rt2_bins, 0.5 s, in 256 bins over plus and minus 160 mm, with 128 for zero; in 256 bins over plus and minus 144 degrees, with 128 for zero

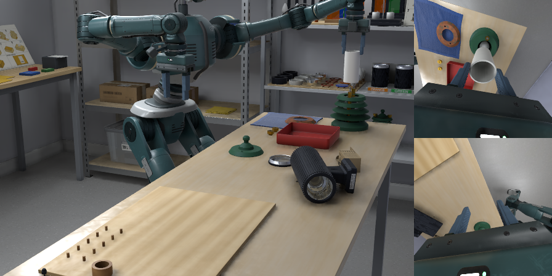R 443 -409 988, 0 0 -100, -99 -17 0, 61. L 537 411 1054, 0 0 -100, 93 37 0, 56. Base. Camera 1691 -1503 1311, -69 67 -27, 70 71 -1

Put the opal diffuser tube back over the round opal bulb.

0 128 128 128 128 128 128 114 127 136 125 128 128 128 131 128 128 128
